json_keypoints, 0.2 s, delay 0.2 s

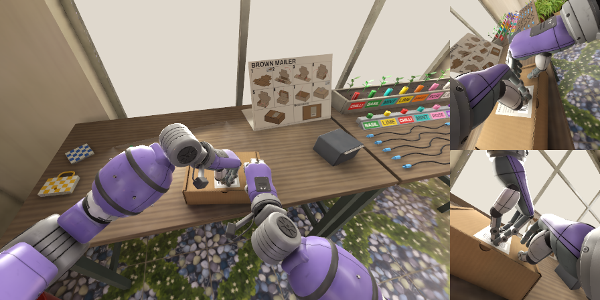R 481 -75 99, 63 2 -78, 78 1 63, 18, tips 16 31 123, 21 64 125, 4 64 125, -13 65 121. L 470 -11 91, 2 -1 -100, -52 86 -1, 0, tips 13 -44 122, 22 -47 124, 3 -50 124, -12 -51 122. Base. Head -1 45. Camera 161 -1 532, 71 -1 -70, -1 -100 0
{"right": {"points": [406.1, -77.0, 192.8, 466.6, -74.9, 87.5, 495.8, -74.5, 111.0], "thumb": [15.6, 31.4, 123.4], "index": [21.5, 63.9, 124.9], "middle": [4.3, 64.0, 125.0], "ring": [-12.8, 65.2, 121.4]}, "left": {"points": [467.7, -10.0, 210.7, 464.6, -2.2, 90.5, 474.9, -19.3, 90.8], "thumb": [12.6, -44.5, 121.5], "index": [22.0, -47.5, 124.3], "middle": [3.1, -49.8, 124.1], "ring": [-12.3, -50.9, 121.8]}, "base": [0.0, 0.0, 0.000], "head": [-0.010, 0.783]}

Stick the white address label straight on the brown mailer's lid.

{"right": {"points": [411.9, -87.1, 213.7, 449.6, -86.4, 92.7, 515.5, -82.8, 140.8], "thumb": [13.3, -6.2, 122.6], "index": [21.5, 74.9, 124.9], "middle": [4.3, 75.0, 124.9], "ring": [-12.8, 75.1, 121.4]}, "left": {"points": [469.1, -3.7, 225.2, 464.3, 4.5, 105.2, 474.9, -12.5, 105.3], "thumb": [13.6, -41.5, 121.5], "index": [22.3, -49.6, 124.9], "middle": [2.4, -50.9, 125.1], "ring": [-12.3, -51.6, 121.8]}, "base": [0.0, -0.1, 0.000]}
